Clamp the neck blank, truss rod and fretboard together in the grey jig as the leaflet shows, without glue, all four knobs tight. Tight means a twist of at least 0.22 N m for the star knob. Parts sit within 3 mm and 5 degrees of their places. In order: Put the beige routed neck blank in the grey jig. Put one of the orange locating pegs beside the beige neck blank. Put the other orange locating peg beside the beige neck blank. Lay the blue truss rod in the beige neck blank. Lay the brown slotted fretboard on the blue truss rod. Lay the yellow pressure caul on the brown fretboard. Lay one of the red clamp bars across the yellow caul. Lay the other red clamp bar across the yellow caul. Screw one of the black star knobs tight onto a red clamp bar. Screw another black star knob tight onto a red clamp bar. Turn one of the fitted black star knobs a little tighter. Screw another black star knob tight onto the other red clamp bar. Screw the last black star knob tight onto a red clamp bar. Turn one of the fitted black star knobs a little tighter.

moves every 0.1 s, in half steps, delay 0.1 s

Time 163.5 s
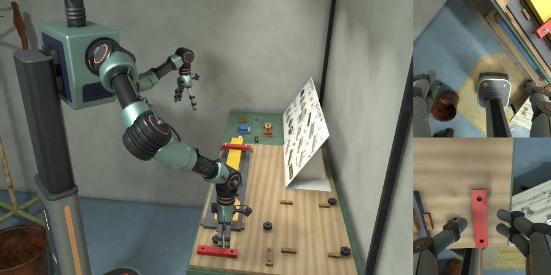C525 R515718503500600500486500401042t500470646i512529646m488528647e462611471 L474669699500600500559500419126t500575645i512426647m488426647e411636657

R494560505
R497562503
R498552501500502500500
R501536502
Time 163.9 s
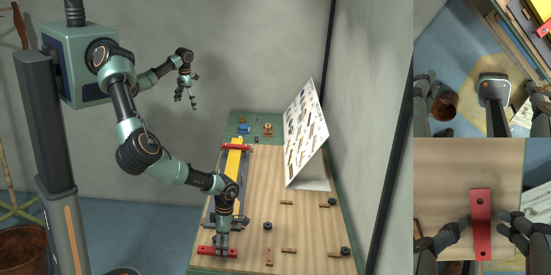C525 R514729504500600500485500401042t500470646i512529646m488528647e455626477 L474669699500600500559500419126t500575645i512426647m488426647e411636657

R503520500
hold
hold
hold
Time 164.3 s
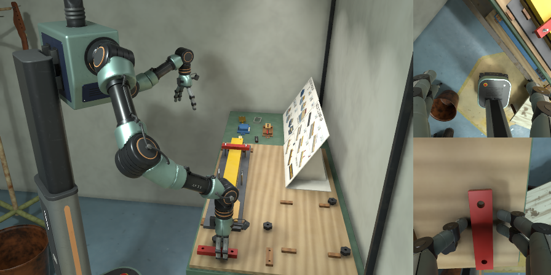C525 R514731504500600500485500401042t500470645i512529646m488528646e455628478 L474669699500600500559500419126t500575645i512426647m488426647e411636657

Rt500504500i500497500m500496500
Rt500505500i500496500
Ri500496500m500495500
Rt500505500i500496500m500496500
Rt500505500i500496500m500496500
Rt500505500i500496500m500496500
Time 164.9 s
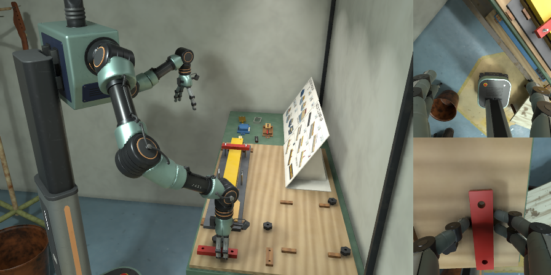C525 R514731505500600500485500401033t500474646i512524646m488524646e455628478 L474669699500600500559500419126t500575645i512426647m488426647e411636657

Rt500505499i500496500m500496500
Rt500506500i500496500m500496500
Rt500501500i500496500m500501500
R500508497t500509497i500494498m500494498
Rt500519492i500487495m500486495
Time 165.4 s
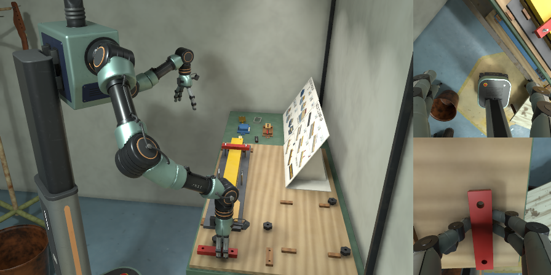C525 R514731505500600500485500401027t500477646i512521647m488522647e455628478 L474669699500600500559500419126t500575645i512426647m488426647e411636657

Rt500527487i500481492m500480492
R500504497t500526488m500481493
R500494497t500525489i500481493m500481493
R502480499
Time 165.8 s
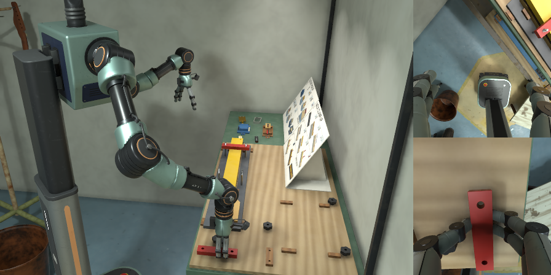C525 R514731504500600500485500401024t500479645i512520646m488520646e454628478 L474669699500600500559500419126t500575645i512426647m488426647e411636657

R502468499
R502464499
R500478500
hold
